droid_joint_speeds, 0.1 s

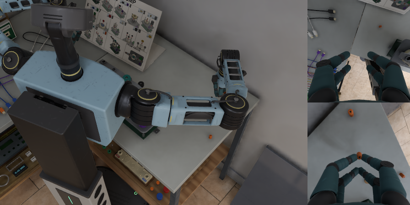R joints 72 70 -84 90 -97 78 -14, 476 -410 69, 1 0 -100, -83 -56 0, 5, tips 19 -9 129, 19 12 130, -19 4 130, -19 -5 130. L joints 125 72 -107 132 -71 95 -31, 347 242 260, 0 0 -100, -1 -100 0, 38, tips 19 27 131, 19 -27 131, -19 -27 131, -19 27 131. Torso joints 750. Base. Camera -469 -499 1230, 54 24 -81, 40 -92 0

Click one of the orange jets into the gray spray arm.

[0.12, 0.07, 0.11, 0.75, -0.02, 0.29, 0.38, 1.00, 0.000, 0.000, 0.000, 0.000, 0.000, 0.000, 0.000, 0.000, 0.000, 0.000, 0.000, 0.000, 0.00, 0.00, 0.00, 0.00, 0.00, 0.00, 0.00, 0.66, 0.000, 0.000, 0.000, 0.000, 0.000, 0.000, 0.000, 0.000, 0.000, 0.000, 0.000, 0.000, 0.000, 0.000, 0.000, 0.00]
